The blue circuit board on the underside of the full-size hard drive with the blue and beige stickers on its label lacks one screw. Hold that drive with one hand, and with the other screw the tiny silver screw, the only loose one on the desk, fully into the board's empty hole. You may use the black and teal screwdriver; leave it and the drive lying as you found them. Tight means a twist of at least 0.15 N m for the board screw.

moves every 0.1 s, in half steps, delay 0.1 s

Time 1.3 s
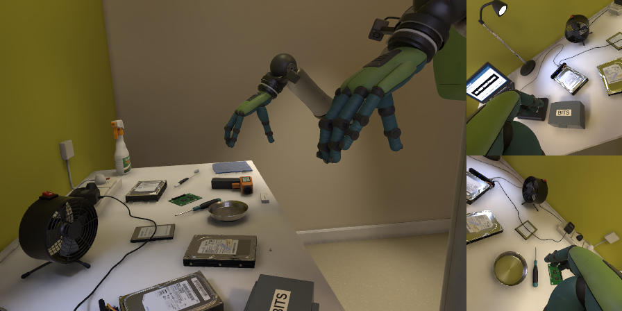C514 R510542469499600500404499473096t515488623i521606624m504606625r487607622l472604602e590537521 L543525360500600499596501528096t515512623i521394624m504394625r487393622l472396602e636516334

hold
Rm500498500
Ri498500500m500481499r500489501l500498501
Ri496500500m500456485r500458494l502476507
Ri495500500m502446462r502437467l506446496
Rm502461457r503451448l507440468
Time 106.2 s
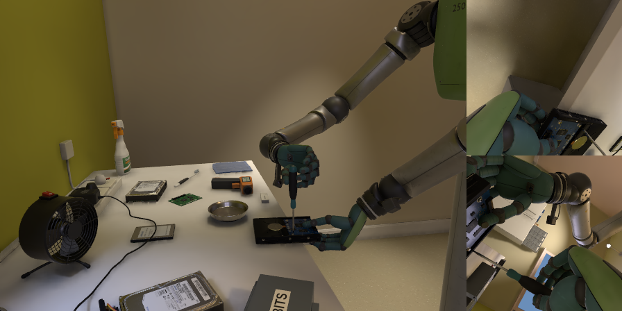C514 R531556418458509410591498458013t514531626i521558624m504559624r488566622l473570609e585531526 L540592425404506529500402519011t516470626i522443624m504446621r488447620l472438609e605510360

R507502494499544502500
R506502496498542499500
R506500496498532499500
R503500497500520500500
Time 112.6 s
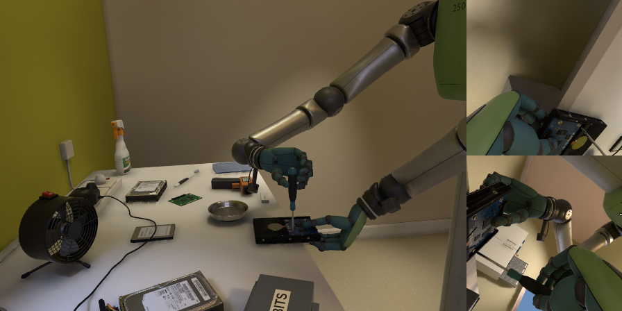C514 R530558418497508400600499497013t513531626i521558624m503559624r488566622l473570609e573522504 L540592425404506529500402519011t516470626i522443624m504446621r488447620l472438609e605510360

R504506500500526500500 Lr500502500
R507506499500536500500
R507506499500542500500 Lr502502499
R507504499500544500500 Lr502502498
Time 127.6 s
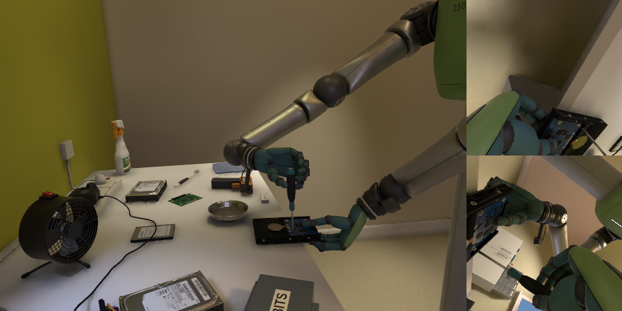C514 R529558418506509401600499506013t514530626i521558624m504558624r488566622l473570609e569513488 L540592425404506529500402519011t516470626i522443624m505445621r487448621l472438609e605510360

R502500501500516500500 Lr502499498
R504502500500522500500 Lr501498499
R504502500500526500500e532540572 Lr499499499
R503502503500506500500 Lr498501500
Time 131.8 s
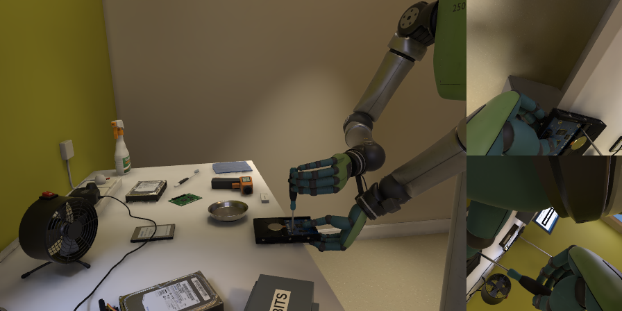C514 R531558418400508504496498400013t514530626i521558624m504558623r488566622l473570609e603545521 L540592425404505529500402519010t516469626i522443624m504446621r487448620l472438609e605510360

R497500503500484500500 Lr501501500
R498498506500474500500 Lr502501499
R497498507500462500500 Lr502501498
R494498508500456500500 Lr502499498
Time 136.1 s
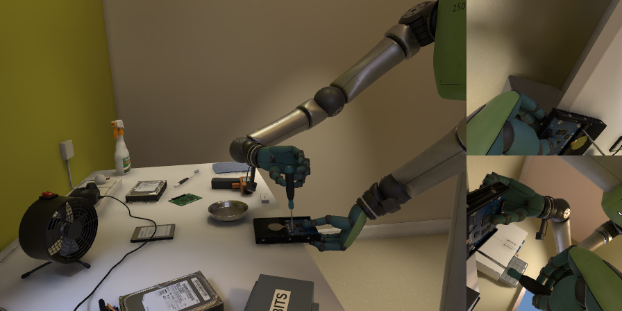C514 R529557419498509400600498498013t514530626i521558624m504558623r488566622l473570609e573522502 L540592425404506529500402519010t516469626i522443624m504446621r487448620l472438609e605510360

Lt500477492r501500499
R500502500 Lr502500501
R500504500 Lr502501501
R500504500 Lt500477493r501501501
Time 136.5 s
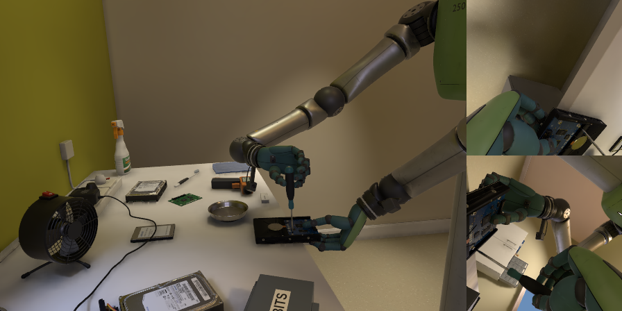C514 R529557419498509400600498498013t514530626i521558624m504558623r488566622l473570609e573522502 L540592425404505529500402519010t516469626i522443624m504446621r487447619l472438609e605510360

R500504500
Lr499501500
hold
Lr499501500
Lr499501499
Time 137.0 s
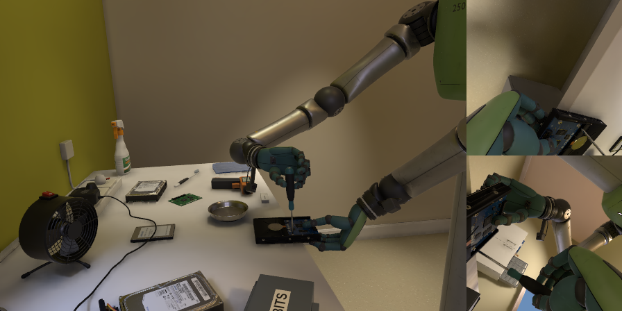C514 R529558419498509400600498498013t514530626i521558624m504558623r488566622l473570609e573522502 L540592425404506529500402519010t516469626i522443624m504446621r487447620l472438609e605510360

hold
Lr501501499
R497500501 Lr502501499
R496500500500492500500
R496502500500484500500 Lr502502500
R498500499500484500500
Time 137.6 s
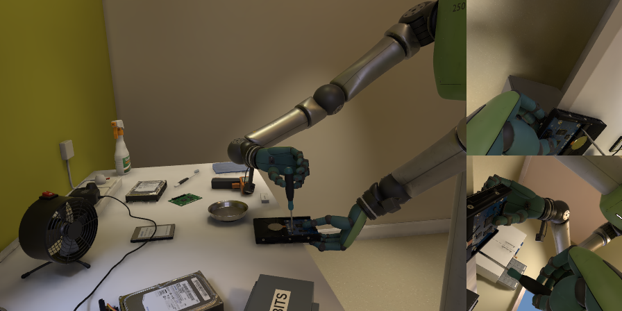C514 R528558419502509400600498502013t514530626i521558624m504558623r488566622l473570609e572520499 L540592425404506529500402519010t516469626i522443624m504446621r488447620l472438609e605510360

R499500497500494500500 Lr500502500
R501500498500508500500 Lr498501500
R502500501500516500500
R505502504500520500500 Lr498501499
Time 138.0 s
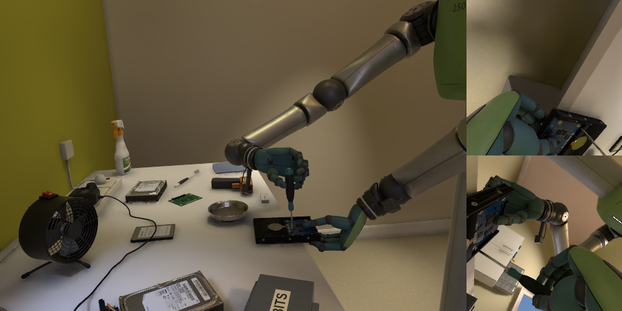C514 R528558419503509400600498502013t514530626i521558624m504558623r488566622l473570609e570516493 L540592425404506529500402519010t516469626i522443624m504446621r488448620l472438609e605510360

R504502500500526500500
R504500502500518500500 Lr500501498
R498502504500494500500 Lr502500498
R496500500500482500500
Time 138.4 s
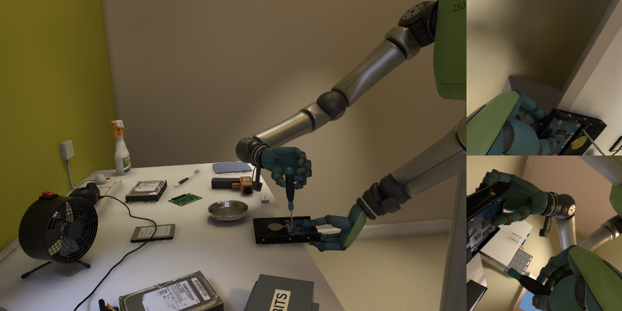C514 R529558419490509401599498490013t514530626i521558624m504558624r488566622l473570609e576526508 L540592425404506529500402519010t516469626i522443624m504446621r487448619l472438609e605510360

R498500499500488500500 Lr502501500
R500500500 Lr501502501
Lr501504500
Lr500504500
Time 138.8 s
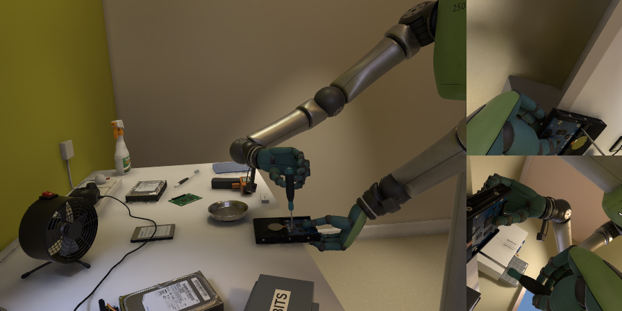C514 R529558419498509400600498497013t514531626i521558625m504558624r488566622l473570609e573522502 L540592425404506529500402519010t516469626i522443624m504446621r489448620l472438609e605510360

Lr499503501
R500504500
R500506500500502500500 Lr499502499
R500504500500508500500 Lr499500499
R504504502500518500500 Lr498496499
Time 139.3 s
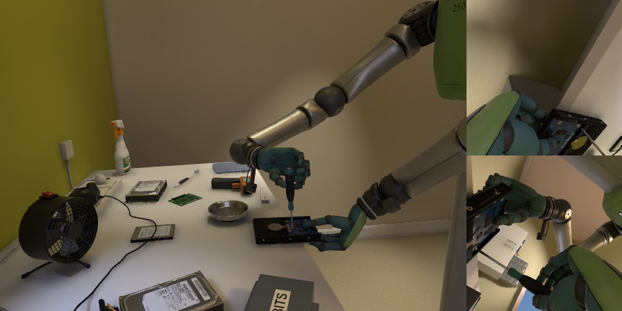C514 R529558419497508400600498497013t514531626i521558624m504558624r488566622l473570609e573522502 L540592425404506529500402519010t516469626i522443624m504446621r488448621l472438609e605510360

R506506500500530500500 Lr499495500
R508506501500538500500 Lr501498499
R508504501500544500500 Lr502502499
R508504501500546500500
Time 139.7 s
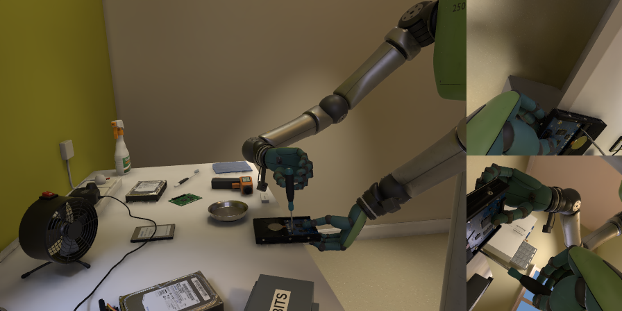C514 R529558419477508403597499477013t514531626i521558624m503558624r488566622l473570609e581530515 L540592425404506529500402519010t516469626i522443624m504446621r487444620l472438609e605510360

R510504502500546500500
R509506499500544500500
R509506499500546500500
R507506499500546500500e562530524 Lm501506497
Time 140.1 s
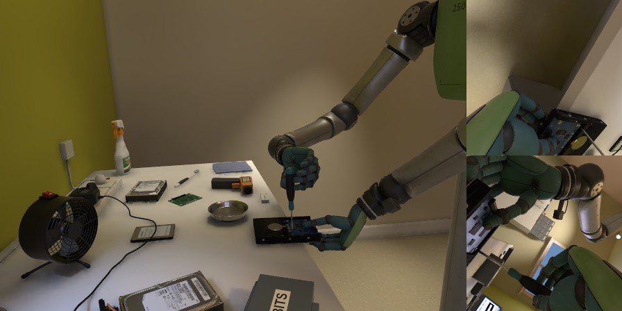C514 R530557419447508416584499446013t514530626i521558624m503558624r488566622l473570609e594538527 L540592425404505529500402519010t516469626i522443624m504446621r488447620l472438609e605510360

R508506497500546500500e557526515
R509506495500546500500e545520511
R508506497500546500500
R506506496500546500500
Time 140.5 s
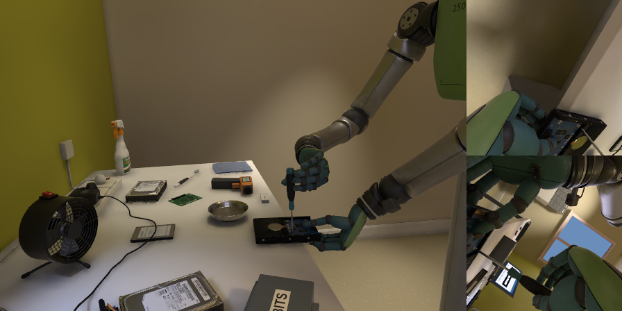C514 R530557419422508438562499421013t514530626i521558624m503558623r488566622l473570609e605543531 L540592425404505529500402519010t516469626i522443624m505446621r488447620l472438609e605510360

R505502493500546500500
R504502495500546500500
R504504500500548500500
R507504494502544501500
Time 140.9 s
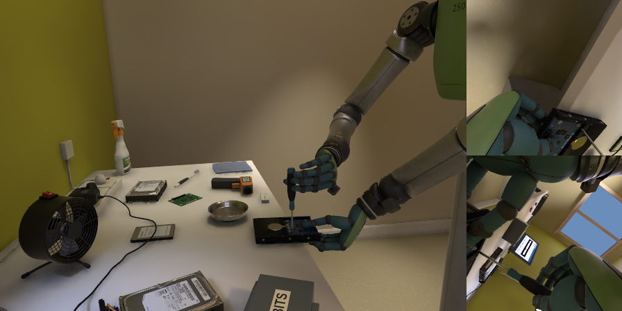C514 R531557419406508468532498405013t514530626i521558624m504558623r488566622l473570609e598538534 L540592425404506529500402519010t516469626i522443624m505446621r488447620l472438609e605510360

R506506492502542501500
R503506493500538500500
R503504497500526500500
R500504500501516498500
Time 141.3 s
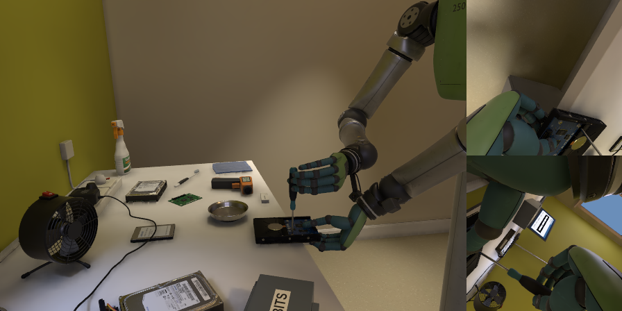C514 R532558418400508498501498400013t514530626i521558624m504558623r488566622l473570609e601543524 L540592425404506529500402519010t516469626i522443624m505445621r488447620l472438609e605510360

R500504500
hold
hold
Lt500476492
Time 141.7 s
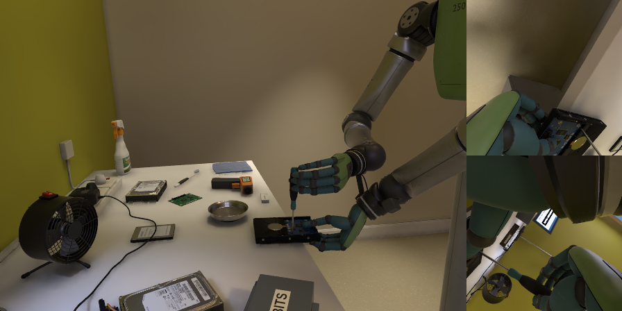C514 R532558419401509505494498400013t514530626i521558624m504558623r488566622l473570609e602545521 L540592425404506529500402519010t516469626i522443624m505445621r488447620l472438609e605510360

hold
R497500501500500500500
R498496499
R498494499
R498494499
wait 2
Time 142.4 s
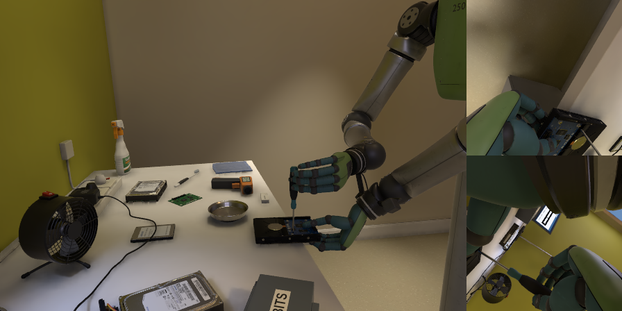C514 R532557419401509505494498400013t514530626i521558624m504558623r488566622l473570609e602545521 L540592425404506529500402519010t516469626i522443624m505445621r488447620l472438609e605510360

hold
R499500502500494500500
R498500504500488500500
R498500506500476500500
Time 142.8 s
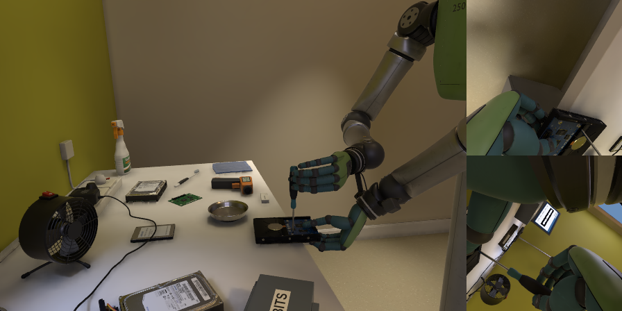C514 R532557419400509502497498400013t514530626i521558624m504558623r488566622l473570609e602544522 L540592425404506529500402519010t516469626i522443624m505445621r488447620l472438609e605510360

R497500507500466500500
R494500508500462500500 Lt501476493
R495500507500464500500
R495498507500472500500
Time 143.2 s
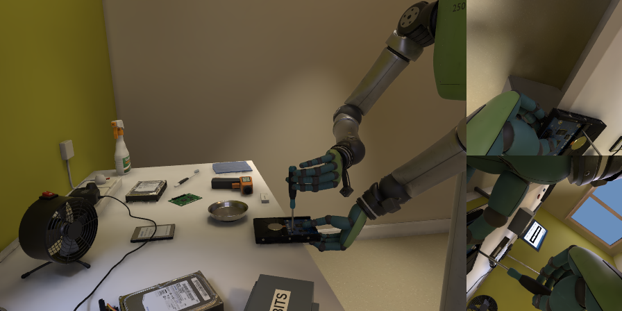C514 R531556419403508478522498403013t514530626i521558624m504558623r488566622l473570609e598539531 L540592425404506529500402519010t516469626i522443624m505445621r488447620l472438609e605510360

R497500503500482500500 Lt501476492
R497502501500492500500 Lm500507497
Lr500501500
hold
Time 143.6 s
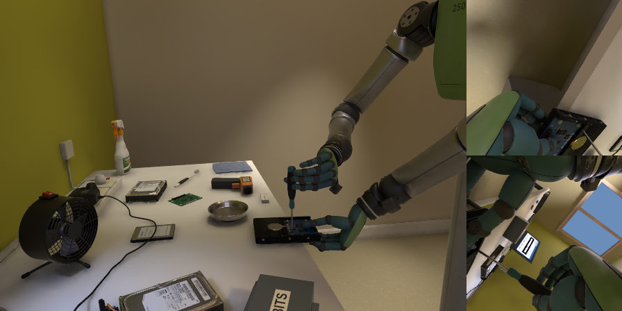C514 R531557419406508466534498406013t514530626i521558624m504558623r488566622l473570609e598538535 L540591425404505529500402519010t516469626i522443624m504445621r488447620l472438609e605510360

hold
R499498502500494500500 Li500507498r500501500
R497498501498486499500 Lr500502500
R497500501499476497500
R497502503501466498500 Lr500502500
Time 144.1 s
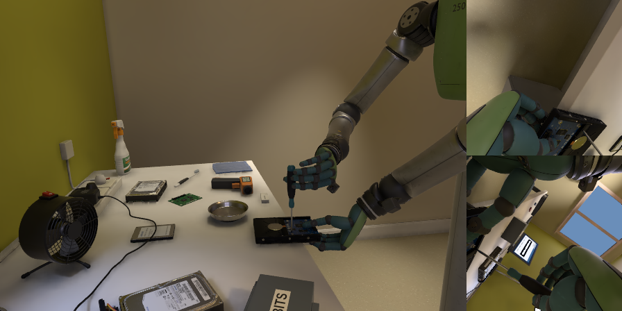C514 R531556419408508462538498408013t514530626i521558624m504558623r488566622l473570609e600539535 L540592425404506529500402519010t516469626i523443624m504446621r488447620l472438609e605510360

R495502507500462500500
R495502507500462500500 Li499506497
R495500502500472500500 Lr500501499
R497500503500482500500 Lr500501498
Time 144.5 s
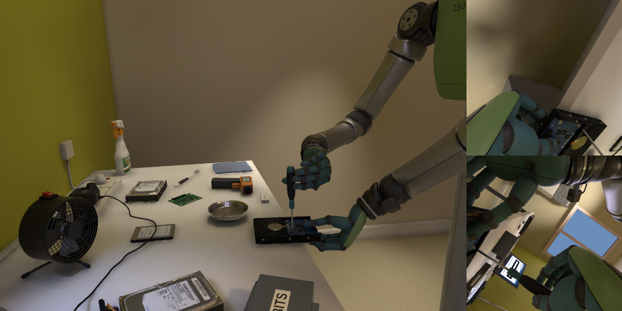C514 R530556419422508439561498421013t514530626i521558624m504558623r488566622l473570609e606544531 L540592425404506529500402519010t516469626i523443624m504446621r488448621l472438609e605510360

Lr500500498
Lr501501498
Lr501501499
Lr501501500
R498500499500498500500 Lr501502501
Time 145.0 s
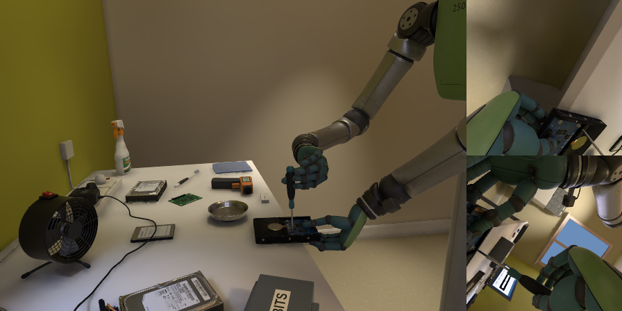C514 R530556420427508433568498426013t514530626i521558624m504558623r488566622l473570609e605543530 L540592425404506529500402519010t516469626i522442624m504446621r488447619l472438609e605510360

R498500499500494500500 Lr500503501
R497500501500488500500 Lr499504501
R495500502500476500500 Lr499503500
R492500503500466500500 Lr499502499
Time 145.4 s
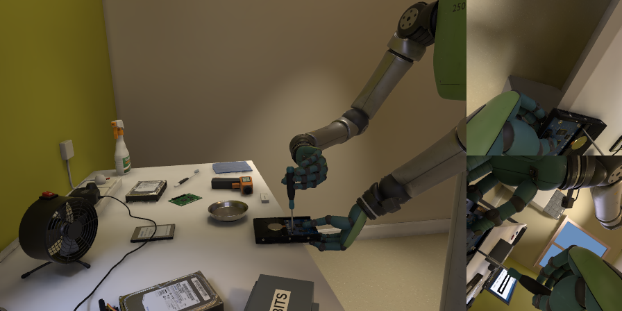C514 R530557419430508429571498430013t514530626i521558624m504558623r488566622l473570609e603543530 L540592425404506529500402519010t516469626i522442624m504446621r488448621l472438609e605510360

R492498503501462498500 Lr499500498
R493498501501464498500 Lr500498499
R493500501500472500500 Lr501497499
R496502500500482500500 Lr502498499
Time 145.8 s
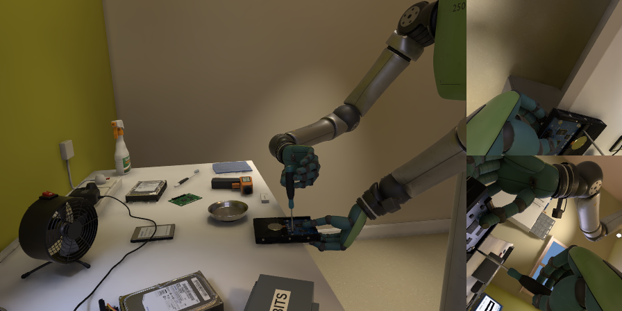C514 R529556420451509413587498451013t514530626i521558624m504558623r488566622l473570609e593538525 L540592425404506529500402519010t516469626i522442624m504446621r487447620l472438609e605510360

R498500499 Lr501500500
R500500500500498500500 Lr500502500
R500500500
Lr500501500
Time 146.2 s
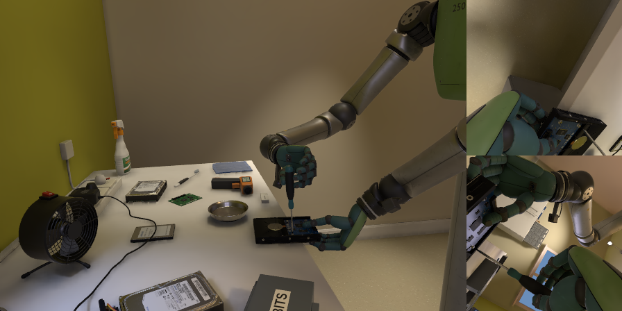C514 R529556419459508409591498459013t514530626i521558624m504558623r488566622l473570609e590536523 L540591425404506529500402519010t516469626i522442624m504446621r488446620l472438609e605510360

hold
Lr500501500
R500502500500496500500 Lr500502500
R497502501500490500500
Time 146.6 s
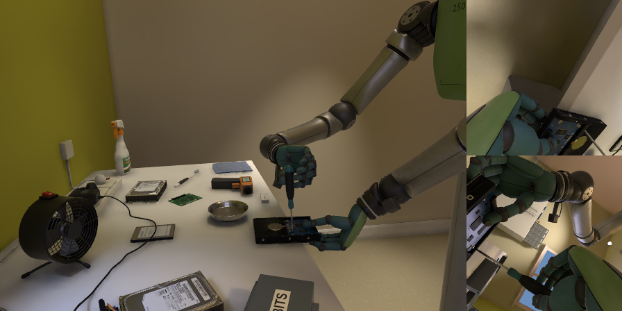C514 R529556419459508409591498459013t514530626i521558624m504558623r488566622l473570609e590536523 L540592425404506529500402519010t516469626i522442624m504446621r488447620l472438609e605510360

R496500500500482500500 Lr500503500
R494498500500472500500
R492500499500464500500
R492500499503462499500 Lr500501499
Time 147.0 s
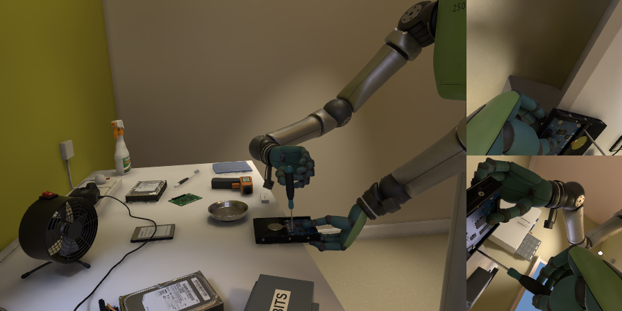C514 R529557419475508403597498475013t514530626i521558624m504558623r488566622l473570609e584533518 L540592425404506529500402519010t516469626i522442624m504446621r488448621l472438609e605510360

R494500500503466499500 Lr501500498
R496500500500478500500 Lr501499499
R498498499500488500500 Lr501499498
Lr500500499
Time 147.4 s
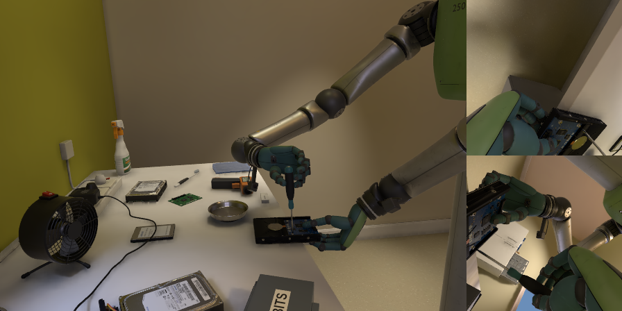C514 R529557419496508400600498496013t514530626i521558624m504558623r488566622l473570609e574524504 L540592425404506529500402519010t516469626i522442624m504446621r488447620l472438609e605510360

R498500499
Lr499501501
hold
R500500500500498500500
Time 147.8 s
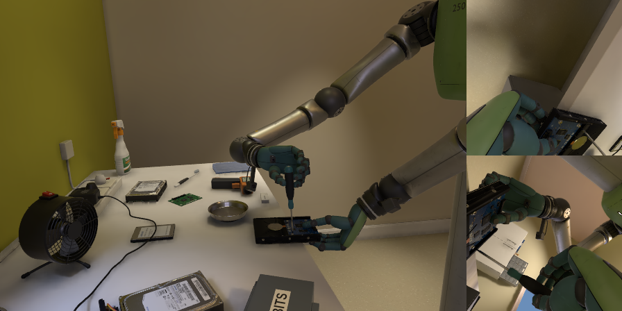C514 R528557419497508400600498497013t514530626i521558624m504558623r488566622l473570609e573522502 L540592425404506529500402519010t516469626i522442624m504446621r488447620l472438609e605510360

R499502502
R497504501 Lr501501500
Lr501502500
R500504500 Lm500507496
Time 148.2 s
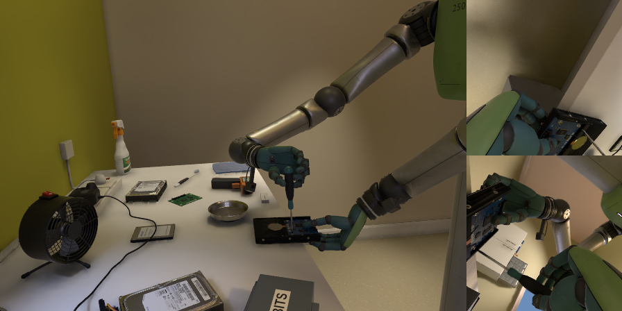C514 R528557419498508400600498498013t514530626i521558624m504558623r488566622l473570609e573522501 L540592425404506529500402519010t516469626i522442624m504446621r488447620l472438609e605510360

R500504500
Lm501507496
hold
hold
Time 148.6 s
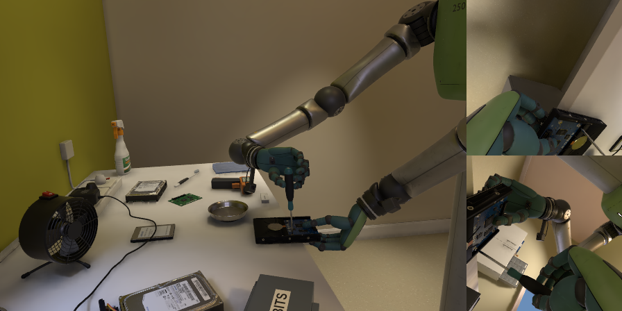C514 R528558419498508400600498498013t514530626i521558624m504558623r488566622l473570609e573522501 L540592425404506529500402519010t516469626i522442624m504446621r488448620l472438609e605510360

R500504500 Lr499501499
R500506500500502500500 Li499506498r499501498
R500506500500506500500
R502506501500514500500
R506506502500526500500 Lr501501500
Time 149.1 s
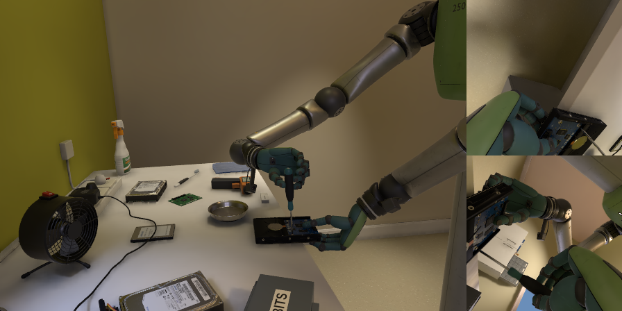C514 R528558419496508400600498496013t514530626i521558624m504558623r488566622l473570609e573522502 L540592425404506529500402519010t516469626i522442624m505446621r487448619l472438609e605510360

R509506504500536500500
R512506503501542498500 Lr502502501
R510506502501546498500
R509504499500546500500 Lr501502501
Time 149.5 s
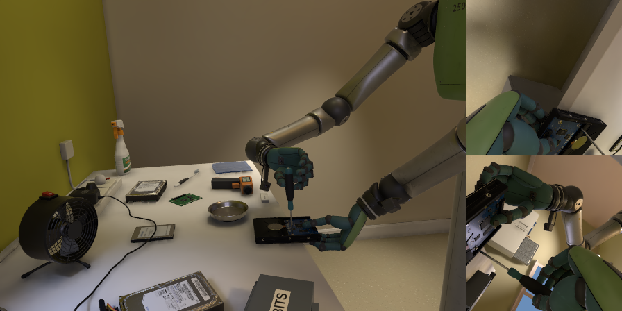C514 R529558419472508404596498472013t514530626i521558624m503558624r488566622l473570609e584533517 L540592425404506529500402519010t516469626i522442624m505446621r488447620l472438609e605510360

R509504499500544500500 Lr500502500
R509504499500544500500 Lr499502499
R508504497500546500500 Lr498500498
R509504495500548500500 Lr498498499
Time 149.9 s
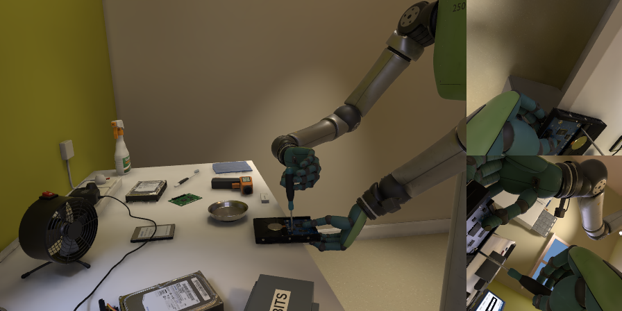C514 R530557420443508419582498442013t514530626i521558624m504558623r488566622l473570609e597540528 L540592425404506529500402519010t516469626i522442624m505446621r489448621l472438609e605510360

R509504495502546501500 Lr498498499
R509504495502546501500 Lr500499499
R507504494500546500500 Lr501501500
R508502492499544502500
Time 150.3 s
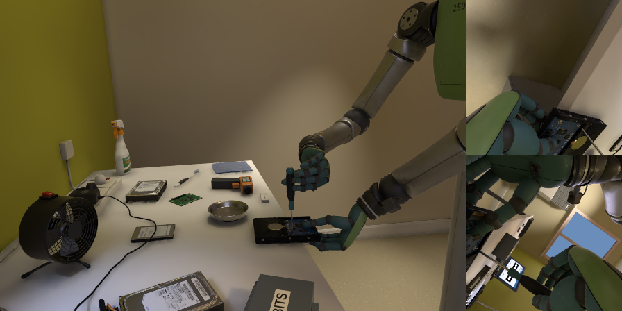C514 R530557419419509443558499418013t514530626i521558624m504558623r488566622l473570609e606543532 L540592425404506529500402519010t516469626i522442624m505446621r486446619l472438609e605510360

R507500494499542502500e441462516
R506502496500544500500e457478495
R504502495500546500500e490506467
R503504493500544500500e511524453
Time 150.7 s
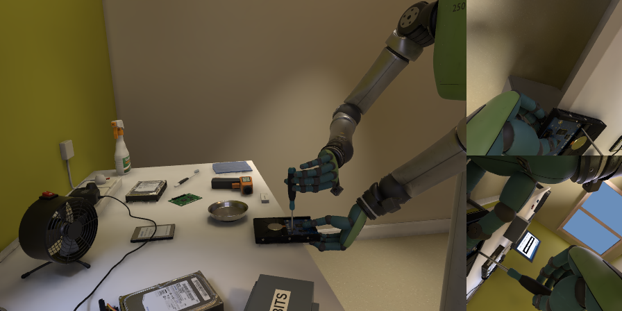C514 R531557419404508472528498404013t514530626i521558624m504558623r488566622l473570609e598538533 L540591425404506529500402519010t516469626i522442624m505445621r487447620l472438609e605510360

R504504491500540500500
R502502494500532500500
R501502498500522500500
R500502500500512500500 Lt501476492
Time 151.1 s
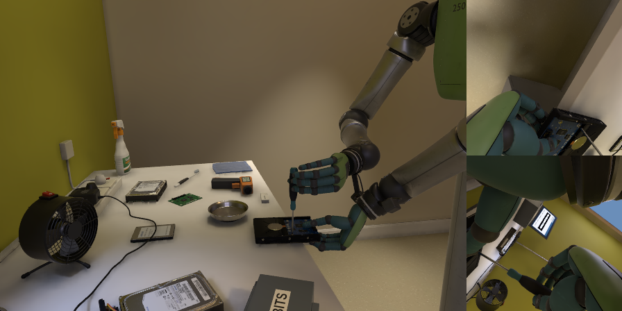C514 R532558418400508500499498400013t514530626i521558624m504558623r488566622l473570609e601544523 L540591425404505529500402519010t516469626i522442624m505445621r487447620l472438609e605510360

hold
R498502499
hold
hold
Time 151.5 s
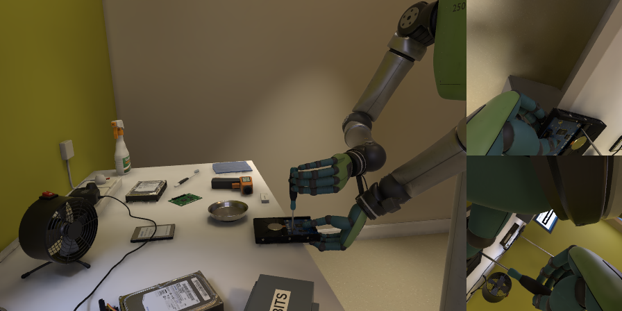C514 R532558418401508506494498400013t514530626i521558624m504558623r488566622l473570609e603545521 L540591425404506529500402519010t516469626i522442624m505445621r487447620l472438609e605510360

R499500502500494500500
R499498502500488500500
R498498504500486500500
R497498503500484500500
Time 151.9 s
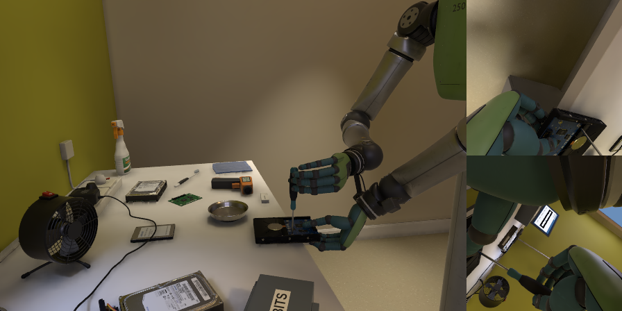C514 R532557418400508500499498400013t514530626i521558624m504558623r488566622l473570609e602544522 L540591425404506529500402519010t516469626i522442624m505445621r487447620l472438609e605510360

R496498505500474500500
R494498508500464500500
R496498509498456499500
R494496508498452499500
